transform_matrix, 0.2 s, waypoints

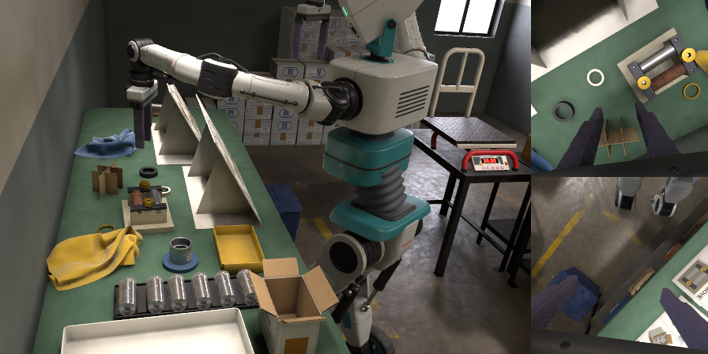R 420 -133 397, 0 0 -100, 0 100 0, 128. L 480 516 195, 0 0 -100, -60 80 0, 50. Base. Camera -694 1315 769, 59 -68 -43, -72 -68 9
right matrix: -1.000 0.001 -0.001 0.420 0.001 1.000 0.002 -0.133 0.001 0.002 -1.000 0.397; gripper: 0.128
left matrix: -0.802 -0.597 -0.003 0.480 -0.597 0.802 -0.001 0.516 0.003 0.001 -1.000 0.195; gripper: 0.050
base: 0.000 0.000 0.000

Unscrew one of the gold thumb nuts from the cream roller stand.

right matrix: -1.000 0.001 0.000 0.420 0.001 1.000 0.001 -0.133 0.000 0.001 -1.000 0.397
left matrix: -0.776 -0.631 -0.003 0.452 -0.631 0.776 -0.001 0.541 0.003 0.001 -1.000 0.164
